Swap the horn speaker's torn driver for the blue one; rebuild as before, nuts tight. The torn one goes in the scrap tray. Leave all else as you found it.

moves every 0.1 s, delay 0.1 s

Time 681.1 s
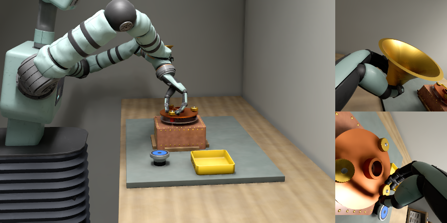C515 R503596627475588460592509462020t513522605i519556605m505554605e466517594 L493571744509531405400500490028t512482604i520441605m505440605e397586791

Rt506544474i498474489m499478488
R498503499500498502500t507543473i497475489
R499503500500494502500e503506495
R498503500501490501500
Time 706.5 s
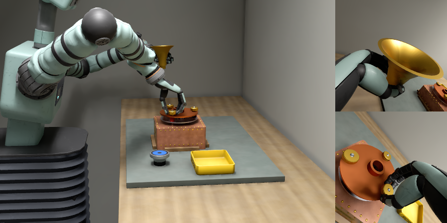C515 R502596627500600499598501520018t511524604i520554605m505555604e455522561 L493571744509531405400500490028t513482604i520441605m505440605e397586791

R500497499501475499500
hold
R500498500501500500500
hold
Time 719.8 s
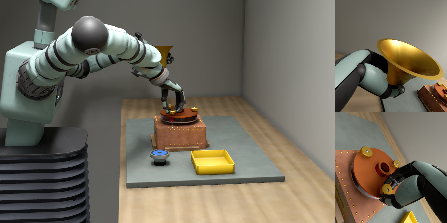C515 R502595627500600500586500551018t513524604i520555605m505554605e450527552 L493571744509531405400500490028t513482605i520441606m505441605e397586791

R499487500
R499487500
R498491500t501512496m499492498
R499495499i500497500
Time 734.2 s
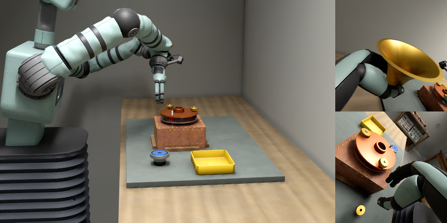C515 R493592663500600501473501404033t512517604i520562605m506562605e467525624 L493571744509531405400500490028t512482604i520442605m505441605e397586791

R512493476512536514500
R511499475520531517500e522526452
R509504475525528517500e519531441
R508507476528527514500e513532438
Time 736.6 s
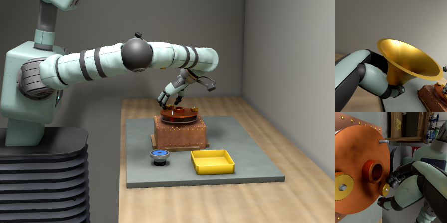C515 R500595649483579558410512458032t512517604i519561605m506562605e476545586 L493571744509531405400501490028t513482604i520442605m505441605e397586791

R499503500500499499500m500495500
Rt500504500i501497501m500495500
R501503500500499500500t500499500i501497501m500495500
Ri501496500m500495500
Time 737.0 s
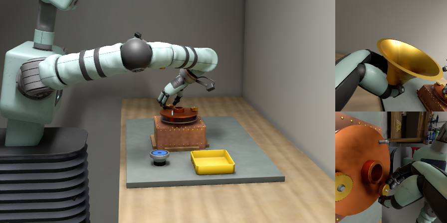C515 R500595649482579558411511457024t513520604i519558605m506555605e477545587 L493571744509531405400500490028t513482604i520442605m505441605e397586791

R500503500501499499500i501495500m500495500
Ri501495500m500500499
R501503499500499499500t501509498i501496499m499495498
R501503500500499499500t503527491i499488496m499487494
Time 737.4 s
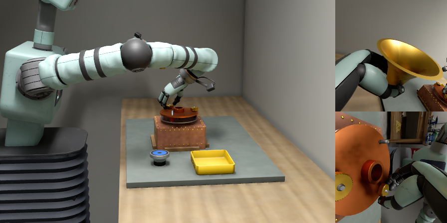C515 R500595649481579558411511456022t513519604i519555605m505553605e477545587 L492571744509531405400501490028t513482604i520442605m505441605e397586791

R502503500500499499500t505541479i498480491m499480489
Rt506542476i498477490m499480488
R501502499501499499500t508536478m499480488
R500502500i500477490
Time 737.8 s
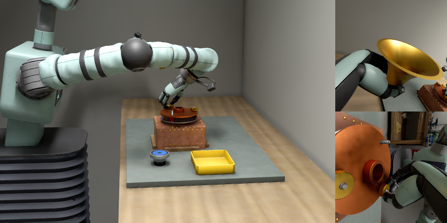C515 R500596649481579558412512454010t510529602i514554604m504550604e477545587 L493571744509531405400501490028t513482604i520442605m505441605e397586791

R501502500500498500500
R502502499499494500500
R502503499499491500500
R502503499500490500500
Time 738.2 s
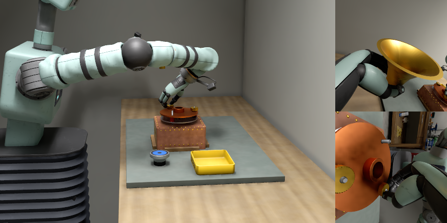C515 R500595649476579556416512448009t511530602i514554604m505549604e477544590 L492571744509531405400501490028t513482604i520442605m505441605e397586791

R502503499500489500500
R502503499500488499500
R502503499500488499500
R502503498499488500500
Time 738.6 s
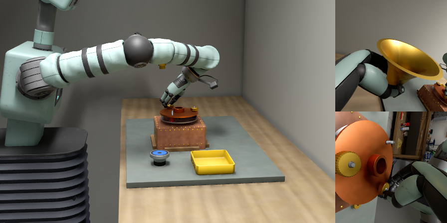C515 R500595650468579552425513435006t511532601i514554605m505548603e477543597 L492571744509531405400501490028t513482604i520442605m505441605e397586791

R503502498499488500500
R504502498499489499500
R504502497500489499500
R504502497500488499500t508534478i502474489m499480489
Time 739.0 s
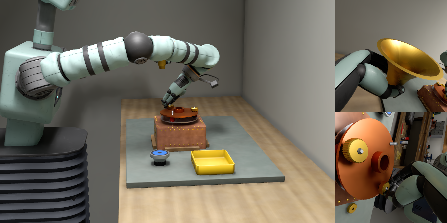C515 R500596650459579546437512423004t510533601i514554605m505546603e477541604 L492571744509531405400501490028t513482604i520442605m505441605e397586791

R504502497499488499500
R504501496499489499500
R505502496500488499500t508531478i498471487m499485491
R506503496500488499500t507531478
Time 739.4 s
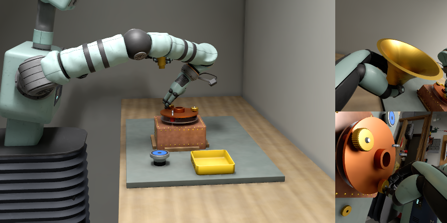C515 R499595650452579538451512414000t512537600i518555606m504539602e476540610 L492571744509531405400501490028t513482604i520442605m505441605e397586791

R507503496500488499500i497471487m499485490
R506503497500488499500t508533477i496470487m499485490
R506503497500488499500i496470486
R506503498500488499500
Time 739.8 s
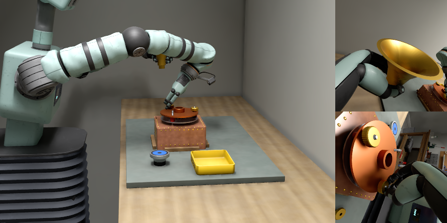C515 R499595650446579530466512407000t512535601i519554607m504537601e475538616 L492571744509531405400501490028t513482604i520442605m505441605e398586791

R506504498500488499500t507535475
R507503498500487499500
R507503499500488499500
R507503499500492499500
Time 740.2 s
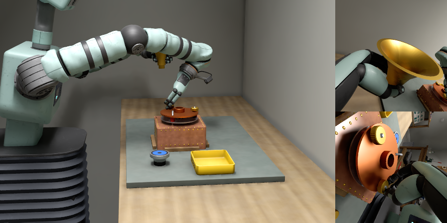C515 R499595650442579521482512402000t512536601i519553607m504537602e473537621 L492571744509531405400501490028t513482604i520442605m505441605e398586791

Rt507534476
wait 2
R508502499t506529481i497474488m499489492
R508500499t505524487i498478491m499492495
R508499499t503517492i499482493m500495497
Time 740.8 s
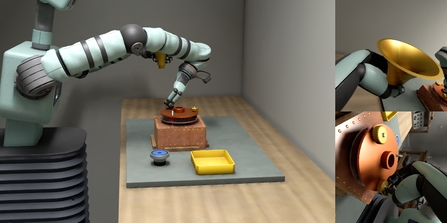C515 R499595650441579519484512402000t512536601i518553606m505538602e473537621 L492571744509531405400501490028t513482604i520442605m505441605e397586791

R507497499t502510496i501486495m500498499
R506496498t503504499i503488497m500499500
R506495498t501502499i500490497m501500500
Rt500501499i500496499
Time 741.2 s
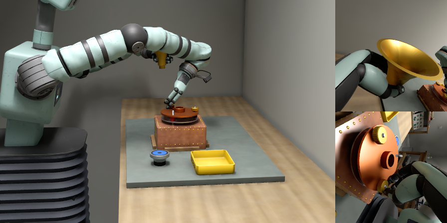C515 R499594650441579519484512402000t512536602i519555607m504540603e473536622 L492571744509531405400501490028t513482604i520442605m505441605e398586791

Rt499501499i499500500m499499499
Rt500500499i499500499m499500499 Lt501486497m500505499
Ri499499499m499501499
Rt499498500i499500499m499502500
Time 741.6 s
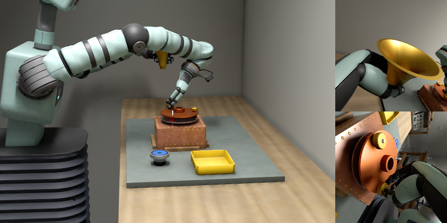C515 R502594650441579519485512402002t512535602i518559607m503541603e472536622 L493572744509531405400500490028t512482604i520442605m505441605e397586791

Rt499494501i499502499m499508501
Rt500486502i500506498m500516502
Rt501485502i502507498m501517502
Rt501488502i502503499m502513501
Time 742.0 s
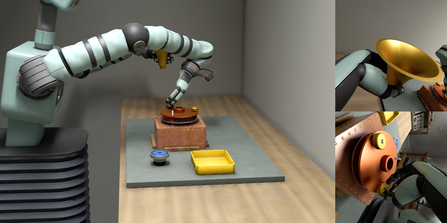C515 R501594650442579519485512402018t512527603i517563605m503552604e472536622 L493571744509531405400501490028t512482604i520442605m505440605e397586791

Rt501493501i502498500m502507501
hold
Rt500498500
Rm501501500
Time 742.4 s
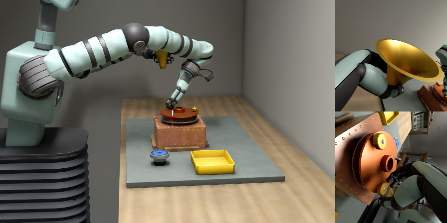C515 R501594650442579519485512402032t513517604i520562605m505562605e472536622 L493571744509531405400501490028t512482604i520441605m505440605e397586791

hold
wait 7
R497499498
hold
Lt503486497
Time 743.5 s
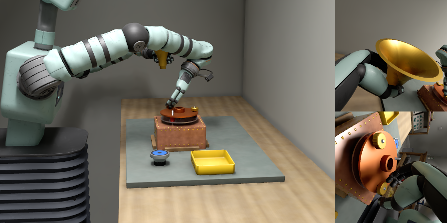C515 R501594650442579519485512402033t513517604i520562605m506562605e472536621 L493571744509531405400500490028t512482604i520442605m505440605e397586791

R498499498
hold
R498499498500501499500
R498496497500506499500
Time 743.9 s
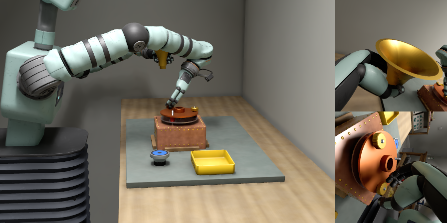C515 R501594650442579519484512402033t513517604i520562605m506562605e472535621 L493571744509531405400500490028t513482604i520441605m505440605e397586791

R497493497499514498500
R496494496498525496500
R495497496498533495500
R495499495497537496500
